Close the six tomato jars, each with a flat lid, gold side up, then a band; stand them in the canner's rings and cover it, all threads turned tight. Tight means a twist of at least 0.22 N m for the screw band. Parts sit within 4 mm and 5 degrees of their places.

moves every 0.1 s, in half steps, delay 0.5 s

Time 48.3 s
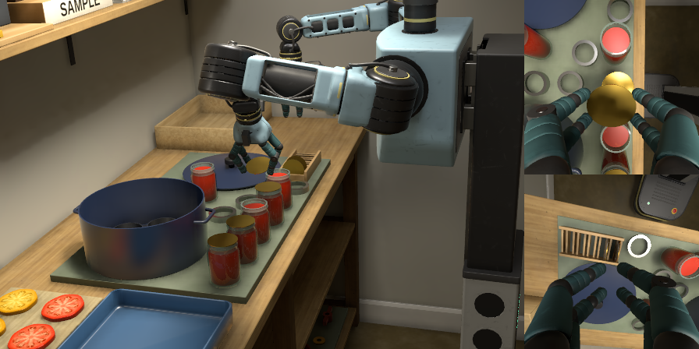C522 R508646719500600500490500400012t519486631i519514631m481514631r481486631e585584718 L483655634505598517595500469050t519532631i519466631m481467631r481533631e477574553

hold
hold
L500530497498500501500
L499560498498500504500
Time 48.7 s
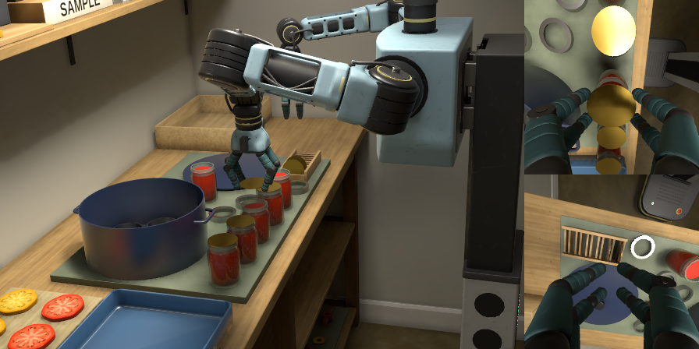C522 R508646719500600500490500400012t519486631i519514631m481514631r481486631e585584718 L481657624500600502595501469050t519532631i519466631m481467631r481533631e478570553

L500570497
L500556500
L503534498
hold
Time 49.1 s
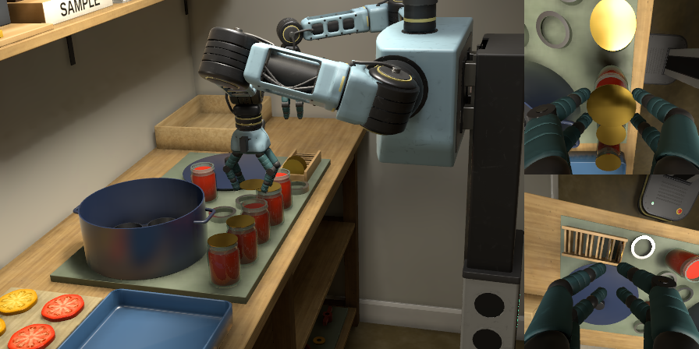C522 R508646719500600500490500400012t519486631i519514631m481514631r481486631e585584718 L481659624499600500595501469050t519532631i519466631m481467631r481533631e478571554

L502504496
hold
hold
hold
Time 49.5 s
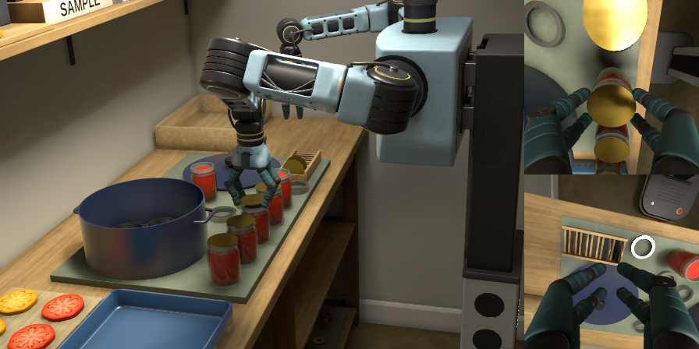C522 R508646719500600500490500400012t519486631i519514631m481514631r481486631e585584718 L480669624498600499595502469050t519532631i519466631m481467631r481533631e477576557

hold
Lt500499500i500502500m500502500r500499500
Lt500499500i500499500m500499500r500499500
Lt500502500i500498500m500498500r500502500
Lt500504500i500495500m500495500r500505500
Lt500508500i500493500m500493500r500508500
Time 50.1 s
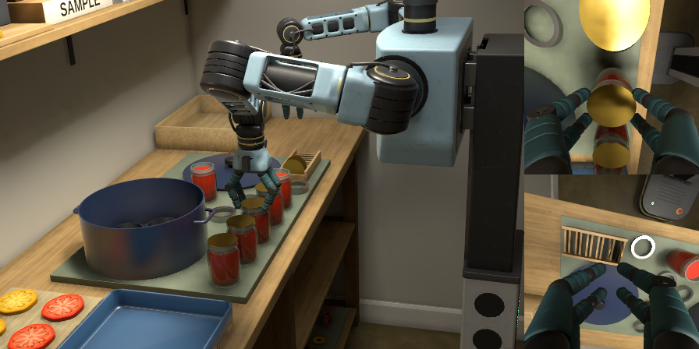C522 R508646719500600500490500400012t519486631i519514631m481514631r481486631e585584718 L481669624498600500595502469050t519532631i519466631m481467631r481533631e477576557

Lt500508500i500495500m500494500
Lt500505500
hold
R499500483500486500500 L500480497t499499500
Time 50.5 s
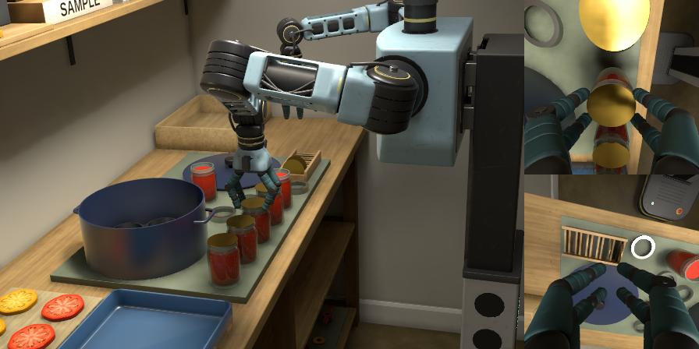C522 R508646719500600500490500400012t519486631i519514631m481514631r481486631e585584718 L481669624498600500595502469054t519535631i519465631m481465631r481534631e477576557

R498504458500458500500 L499446496503500500500
R494508425503422500500 L484410480518502494500e496458427
R492512397504392502500e477492500 L461388451543504484500e491468347
R490514378504372502500 L435382424571506474500e499502276
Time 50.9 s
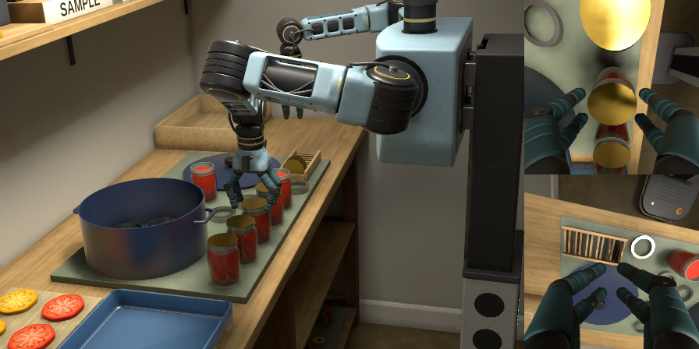C522 R508646719500600500490500400012t519486631i519514631m481514631r481486631e585584718 L480669624498600500595502469065t519541631i519460631m481460631r481540631e477576557

R488514366504362502500 L416386403592506465500
R489516363501360502500 L410402400595506465500
R490518368501358502500 L418420412585504469500
R491520372500360503500e436488490 L439446436562502479500
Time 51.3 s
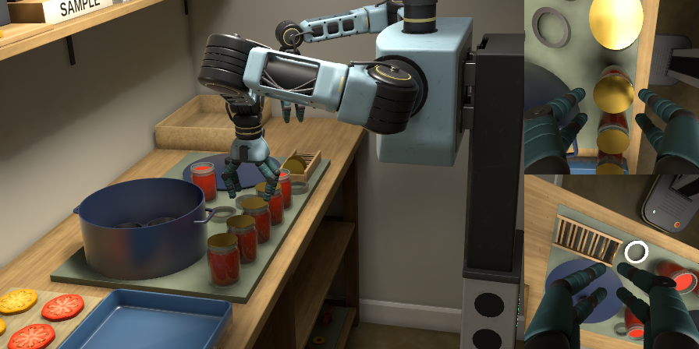C522 R507648711499600501525501403012t519486631i519514631m481514631r481486631e583584718 L478658622501600508595502468064t518541631i519460631m481459631r481540631e476571547

R492520374498358504500 L464468465
R493520375498358504500 L486486486516500495500
R492518374498358504500
R491518372497360502500
